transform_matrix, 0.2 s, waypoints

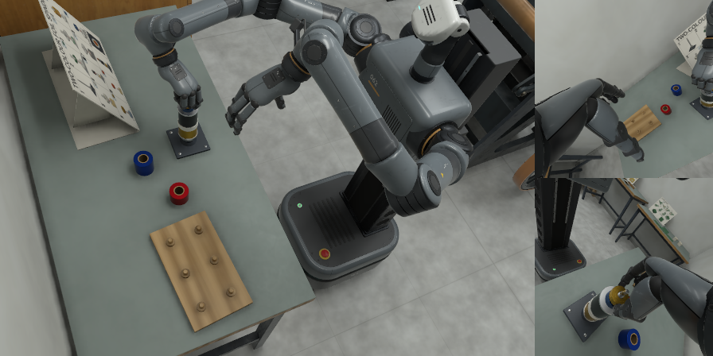R 603 -246 984, 0 1 -100, -38 92 1, 18, tips 16 22 124, 26 70 125, 6 44 74, -13 41 66. L 534 12 1235, 0 0 -100, -100 0 0, 96, tips 17 13 122, 29 -106 123, 6 -107 125, -18 -107 121. Base. Camera 881 560 2058, -31 -40 -86, -90 41 14
right matrix: -0.924 -0.382 0.002 0.603 -0.382 0.924 0.007 -0.246 -0.005 0.005 -1.000 0.984; gripper: 0.018; thumb: 0.016 0.022 0.124; index: 0.026 0.070 0.125; middle: 0.006 0.044 0.074; ring: -0.013 0.041 0.066
left matrix: 0.000 -1.000 0.000 0.534 -1.000 0.000 0.000 0.012 0.000 0.000 -1.000 1.235; gripper: 0.096; thumb: 0.017 0.013 0.122; index: 0.029 -0.106 0.123; middle: 0.006 -0.107 0.125; ring: -0.018 -0.107 0.121
base: 0.000 0.000 0.000

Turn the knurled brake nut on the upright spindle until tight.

right matrix: -0.937 -0.349 -0.006 0.602 -0.349 0.937 0.003 -0.246 0.004 0.005 -1.000 0.984; gripper: 0.002; thumb: 0.020 0.050 0.115; index: 0.024 0.042 0.115; middle: 0.006 0.044 0.071; ring: -0.013 0.041 0.063
left matrix: 0.000 -1.000 0.000 0.534 -1.000 0.000 0.000 0.013 0.000 0.000 -1.000 1.235
